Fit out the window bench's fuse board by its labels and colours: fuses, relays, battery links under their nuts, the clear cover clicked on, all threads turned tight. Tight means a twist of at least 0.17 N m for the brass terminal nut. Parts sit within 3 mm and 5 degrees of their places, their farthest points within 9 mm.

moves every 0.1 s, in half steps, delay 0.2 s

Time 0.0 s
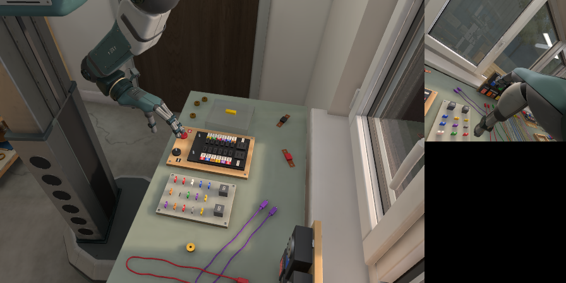C547 R471644395541588475570452447096t515488623i521606624m504606625e478548385

hold
Rm500498500
Ri498500500m500481499
Ri496500500m500456485
Ri495500500m501444462
Rm502458456
Ri498500500m502481468
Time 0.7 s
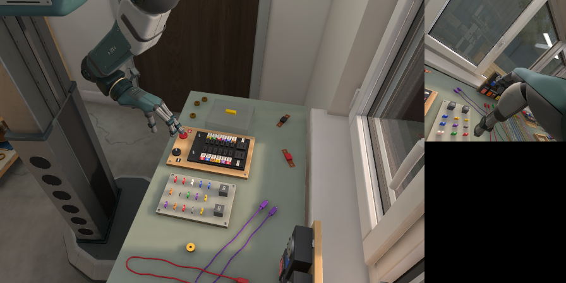C547 R471644395541588475570452447086t515488623i518605624m504573618e478548385

Rm501496486
Rm501499493
Rm500500495
B495500500
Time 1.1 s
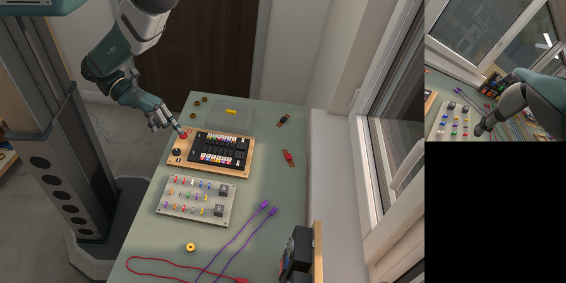C547 R471644395541588475570452447072t515488623i516605624m506544578e478548385

B482500500
B466500500
B456500500
B455500500
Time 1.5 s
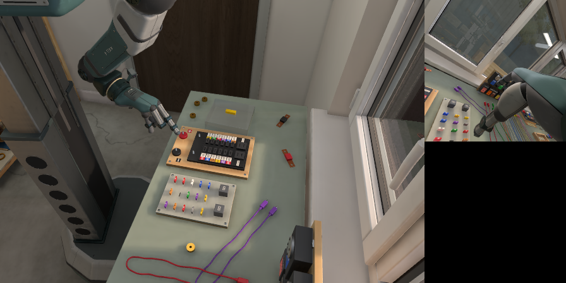C547 R467644395540588475570453447072t515488623i516605624m506544574e475548385

B465500500
B481500500
B495500498
B501500494
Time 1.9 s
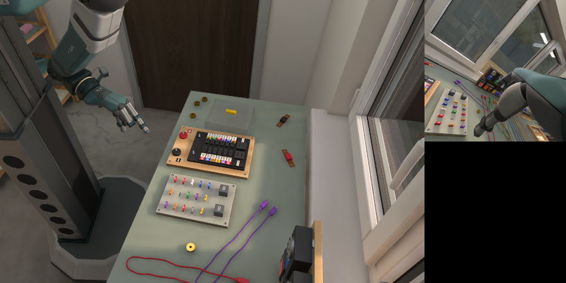C547 R448644396541588475570452447072t515488623i516605624m506544574e458548386

B501500487
B500500480
B500500474
B500500468
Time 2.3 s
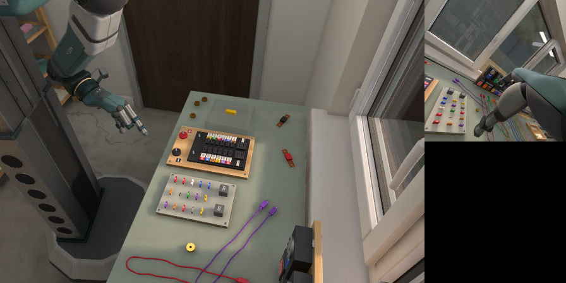C547 R448644394540588474569452445072t515488623i516605624m506544574e456548384

B500500462
B500500457
R498500499 B500500451
B500500446
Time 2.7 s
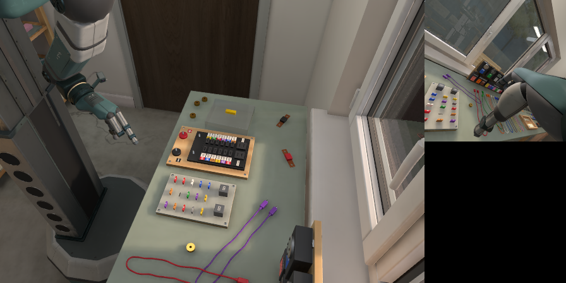C547 R444644387537588470563452439072t515488623i516605624m506544574e451548377

B500500441
B500500438
B500500433
R498500499 B500500429
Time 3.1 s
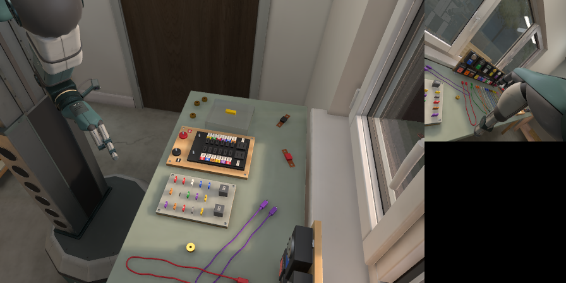C547 R435644376532588465552452429072t515488623i516605624m506544574e441548365

B500500426
B500500423
B500500420
B500500418
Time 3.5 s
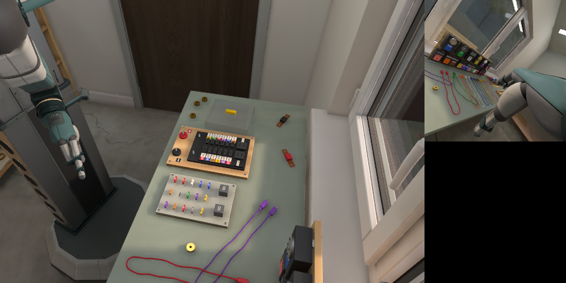C547 R421644364524588459536452420072t515488623i516605624m506544574e425548353

B500500416
B500500414
B500500414
B500500413
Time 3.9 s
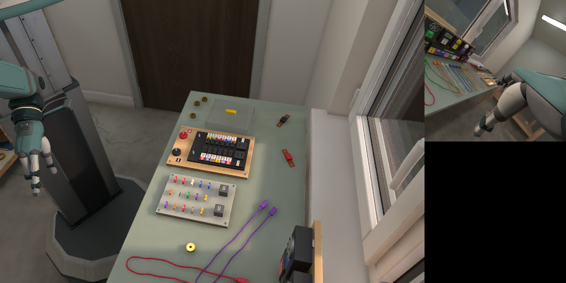C547 R403644354513588454515452413072t515488623i516605624m506544574e404548342

B500500413
B500500413
B500500415
B500500416
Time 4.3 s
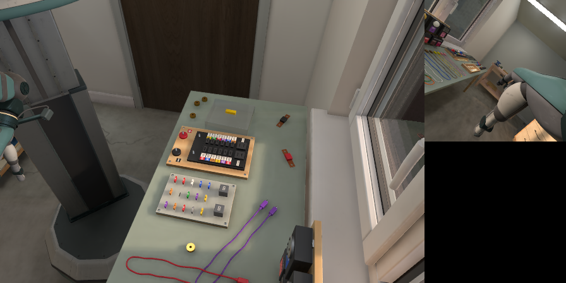C547 R381644349500588452492452412072t515488623i516605624m506544574e380548338

B500500419
B500500421
B500500423
B500500426
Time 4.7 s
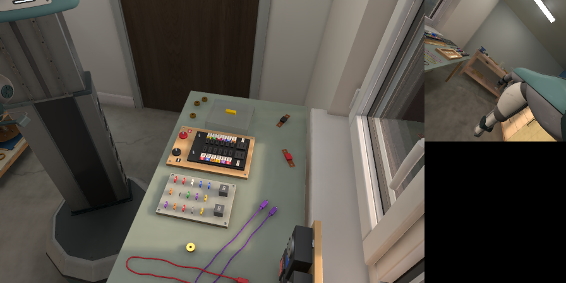C547 R360644350489588454471452417072t515488623i516605624m506544574e356548339

B500500431
B500500435
B500500439
B500500443
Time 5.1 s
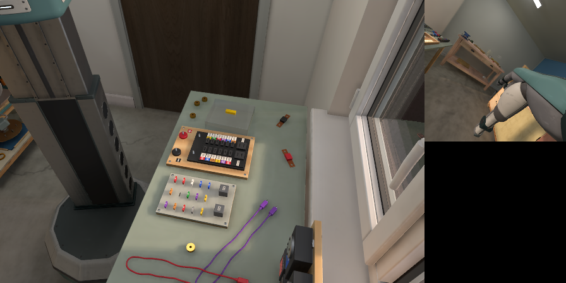C547 R343644354479588457453452425072t515488623i516605624m506544574e335548345

B500500448
B500500454
B500500459
B500500465
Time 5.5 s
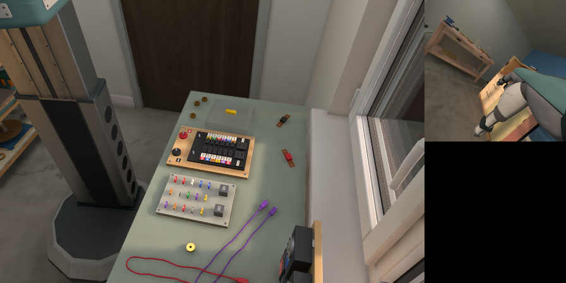C547 R330644361472588461442452434072t515488623i516605624m506544574e321548353

B500500470
B500500477
B500500483
R501498498 B500500489
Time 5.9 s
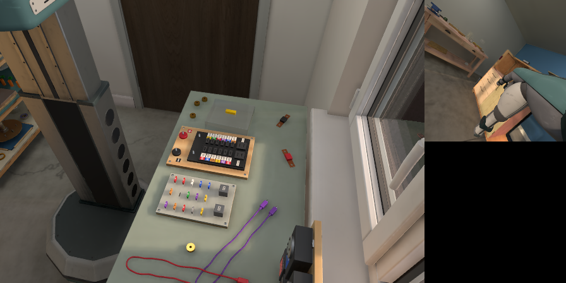C547 R323644365468588464435452440072t515488623i516605624m506544574e312548359

hold
R500500500
hold
hold
